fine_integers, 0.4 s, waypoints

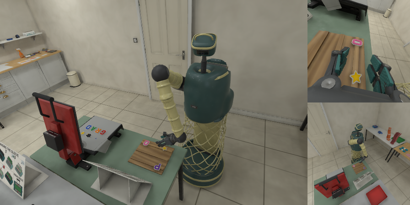R 532 -122 113, 5 -79 -61, -100 -5 -1, 62. Base. Camera 1267 528 1149, -61 -57 -55, -62 78 -11
53204,-12189,11268,17178,-16448,8620,6209,0,0,0

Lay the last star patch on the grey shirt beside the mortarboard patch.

52004,-10337,10151,17185,-16500,8528,6209,3,1,0
